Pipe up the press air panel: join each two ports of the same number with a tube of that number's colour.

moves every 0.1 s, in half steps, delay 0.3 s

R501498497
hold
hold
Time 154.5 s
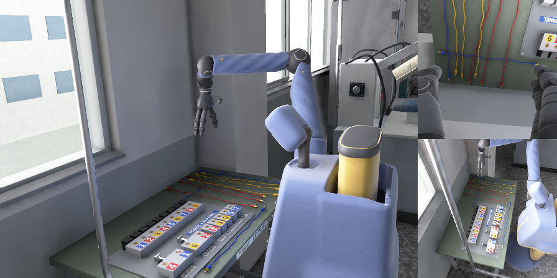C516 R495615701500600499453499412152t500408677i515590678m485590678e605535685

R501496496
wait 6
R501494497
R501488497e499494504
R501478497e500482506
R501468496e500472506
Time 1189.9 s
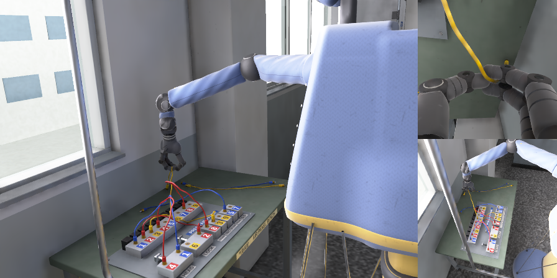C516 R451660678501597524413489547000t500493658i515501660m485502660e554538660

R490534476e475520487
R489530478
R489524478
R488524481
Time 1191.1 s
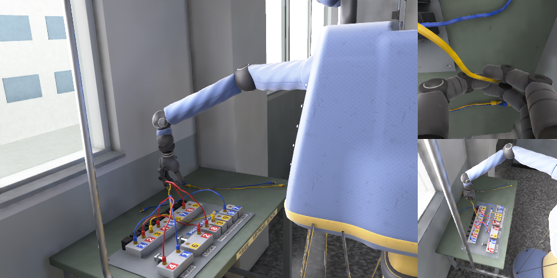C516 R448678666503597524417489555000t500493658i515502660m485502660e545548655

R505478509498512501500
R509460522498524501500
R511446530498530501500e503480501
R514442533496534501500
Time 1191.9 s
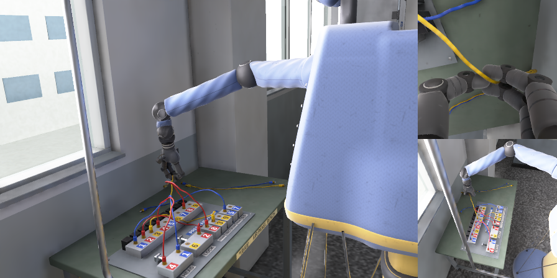C516 R451666673507598520434490574000t500493658i515502660m485502660e546542656

R487476504498536501500
R490484503498536501500e464494480
R484488501498536501500
R475492495499532503500
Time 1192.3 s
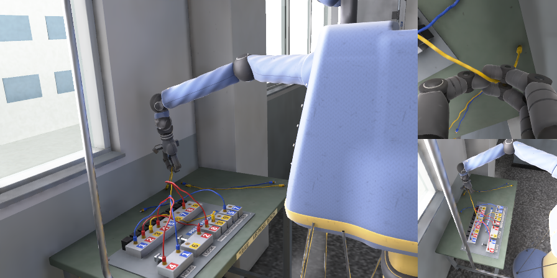C516 R450659677512598515458491590000t500493658i515501660m485502660e542537654

R469506489501522502500
R465518482500510500500e443520463
R466526477500504500500e443522459
R468526477e451530463
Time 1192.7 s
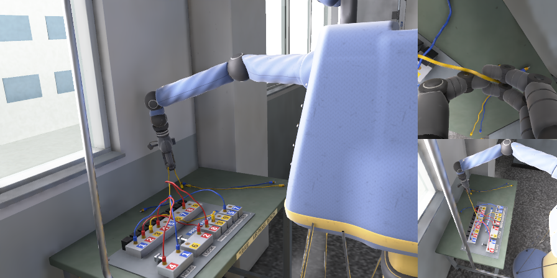C516 R445658676514599511482492598000t500493658i515501660m485502660e534537649

R475528479500502500500e461532468
R480534477e464536471
R480532477
R479524479
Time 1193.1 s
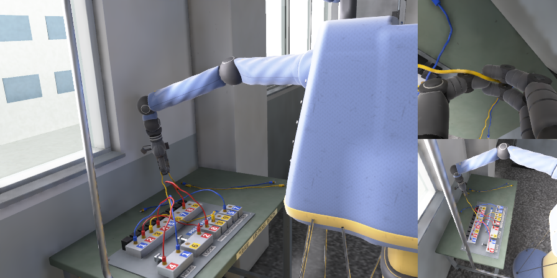C516 R437664672515598510486493599000t500493658i515501660m485502660e525541642

R479526479
R483530478
R481530479
R479528479
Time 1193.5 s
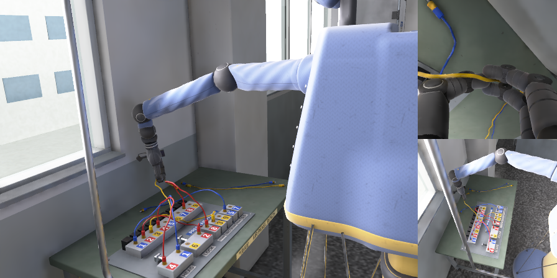C516 R432671668515598509486493599000t500493658i515502660m485502660e519547637

R481528481503500501500
R486522481
R494510487
hold
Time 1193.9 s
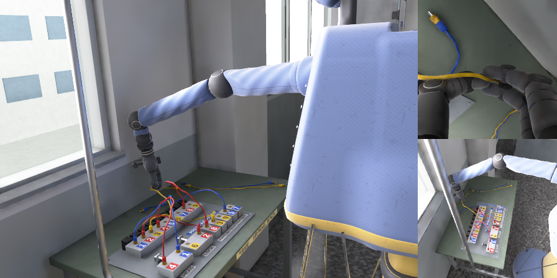C516 R428679664515598509486493599000t500493658i515502660m485502660e514553631

hold
hold
R501498497
R501500497
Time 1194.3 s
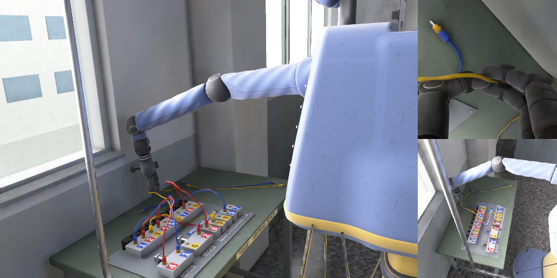C516 R426682662514598510486492599000t500493658i515502660m485502660e513554630

R501512496500494500500
R499524496501490497500
R497532497503488497500
R497532497503486497500
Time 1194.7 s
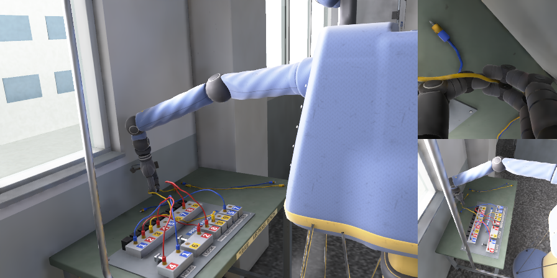C516 R426682662514598510486492599000t500493658i515502660m485502660e512555630

R499532496504488499500
R499526498502490499500
R501512497502494499500
hold
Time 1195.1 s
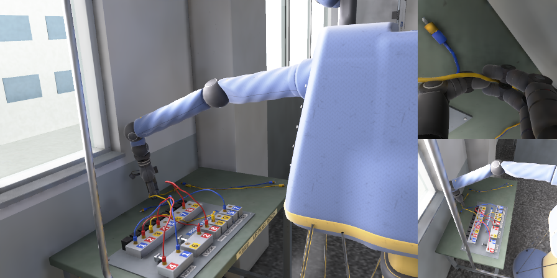C516 R425690662515598513476491597000t500493658i515502660m485502660e509561624

hold
hold
hold
hold
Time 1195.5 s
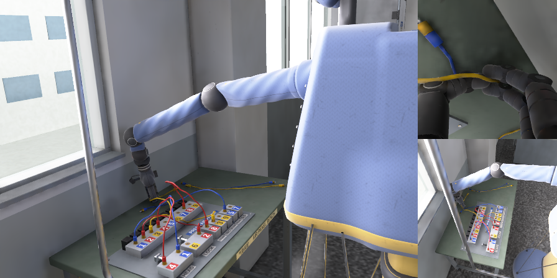C516 R425693662515598514473490596000t500493658i515502660m485502660e508562623

hold
R505496496
hold
hold
hold
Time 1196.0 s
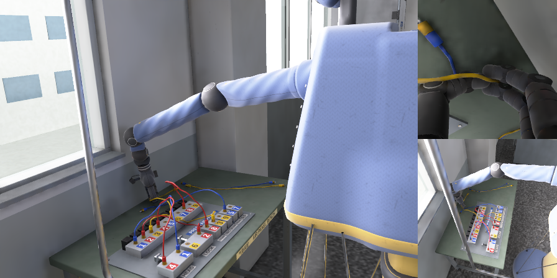C516 R425693662515598514473490596000t500493658i515502660m485502660e508562623

Rt500502498i500499498m500499498
Rt500495500i500507500m500507500
Rt500488500i500515500m500515500
Rt500485501i500517501m500517501
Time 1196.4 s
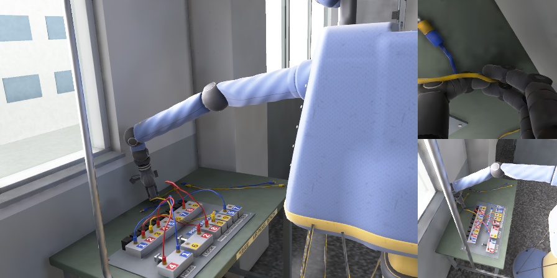C516 R425693662515598514473490596000t500493658i515502660m485502660e508562623

Ri500515501m500515501
Ri500508500m500511500
Ri500503500m500508500
hold
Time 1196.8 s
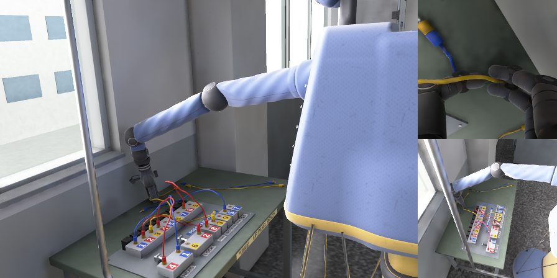C516 R425693662515598514473490596013t500481658i515516660m485516660e508562624

Ri500499500
Rm500500501
Rt500503500m500501500
Rt500505499i500498499m500498499
